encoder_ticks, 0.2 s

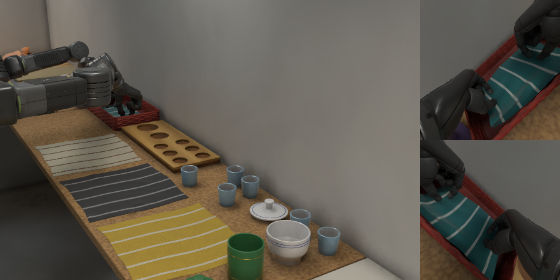R joints 98 1 -91 54 -122 63 -114, 701 49 26, 1 10 -99, 100 -5 1, 5, tips 15 33 124, 16 61 125, 6 44 74, -10 40 66, -21 39 60. L joints 88 22 -57 40 78 -63 -19, 744 198 25, -5 -9 -99, -86 51 0, 5, tips 15 -32 125, 16 -61 126, 6 -43 75, -10 -40 66, -21 -39 60. Torso joints 165. Base. Camera -380 -1375 602, 68 65 -35, 69 -72 0
3163,2062,1009,2663,655,2766,748,5,15,33,124,16,61,125,6,44,74,-10,40,66,-21,39,60,3045,2294,1396,2499,2931,1327,1831,5,15,-32,125,16,-61,126,6,-43,75,-10,-40,66,-21,-39,60,165,0,0,2048

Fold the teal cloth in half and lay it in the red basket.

3161,2063,1008,2663,654,2765,748,5,14,32,124,16,61,125,6,44,75,-10,40,67,-21,39,60,3044,2295,1396,2502,2931,1328,1832,5,14,-32,124,15,-61,126,6,-43,75,-10,-40,67,-21,-39,60,165,0,0,2048
